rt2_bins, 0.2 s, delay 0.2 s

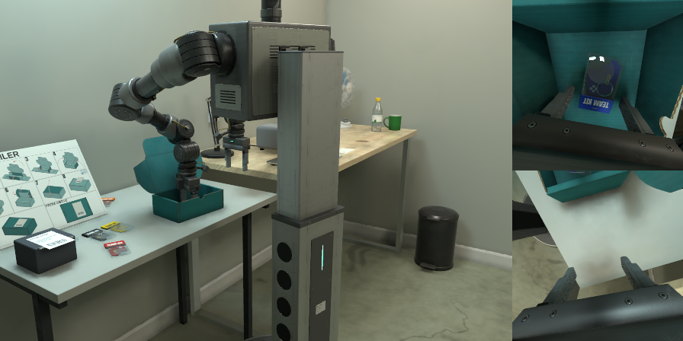R 388 -139 131, 0 0 -100, 99 10 0, 82. L 377 105 19, 0 0 -100, -99 15 0, 82. Base. Camera -986 1016 568, 71 -66 -25, -68 -74 0

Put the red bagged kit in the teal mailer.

0 128 128 128 128 128 128 66 123 141 166 128 128 159 65 128 128 128
